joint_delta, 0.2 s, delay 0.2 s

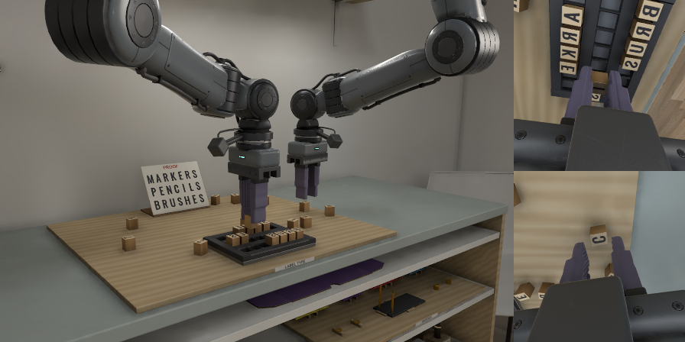R joints -18 5 -1 96 -20 -77 13, 307 -239 57, 0 0 -100, 16 -99 0, 29. L joints -5 17 -57 98 -32 -79 0, 177 16 73, -1 0 -100, -100 0 1, 19. Torso joints 761. Base. Camera -478 503 296, 79 -59 -17, -60 -80 0

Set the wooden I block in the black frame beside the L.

R505506493485505512501500 L514504481481514519504490 B500500500
